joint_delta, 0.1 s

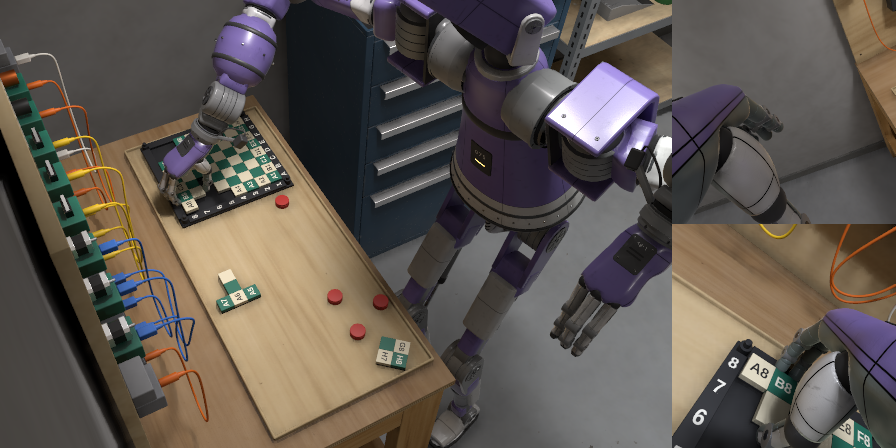R joints 101 82 -120 103 39 -31 66, 432 -433 38, -1 1 -100, 98 -20 -1, 52, tips 16 13 124, 24 80 125, 6 80 125, -11 43 56. L joints 84 108 -27 124 106 -85 24, 301 385 433, 0 0 -100, -100 0 0, 96, tips 15 12 123, 21 -106 124, 4 -106 125, -13 -107 122. Torso joints 498. Base. Camera 914 570 1260, -42 -47 -77, -76 65 2

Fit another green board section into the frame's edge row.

R500500500500500500500502t500500500i500502500m500502500r500500500
